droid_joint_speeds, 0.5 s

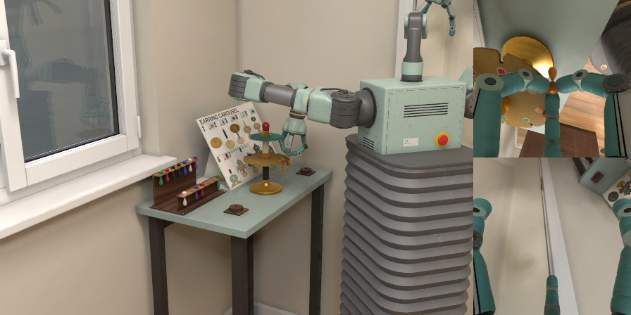R joints 3 146 75 101 -79 131 155, 206 -161 616, 42 0 -91, 65 70 30, 142, tips 0 -82 147, 71 41 147, -71 41 147. L joints 101 47 -108 121 -126 106 -52, 422 255 129, 1 18 -98, -3 -98 -18, 10, tips 0 13 131, 11 -6 131, -11 -6 131. Torso joints 393. Base. Camera -1546 959 729, 93 -23 -28, -25 -97 -2

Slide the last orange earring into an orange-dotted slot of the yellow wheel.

[0.00, 0.00, 0.00, 0.00, 0.00, 0.00, 0.00, 0.00, 0.000, 0.000, 0.000, 0.000, 0.000, 0.000, 0.000, 0.000, 0.000, 0.01, 0.09, -0.03, -0.01, -0.02, -0.02, -0.08, 1.00, 0.000, 0.000, 0.000, 0.000, 0.000, 0.000, 0.000, 0.000, 0.000, 0.000, 0.000, 0.000, 0.000]
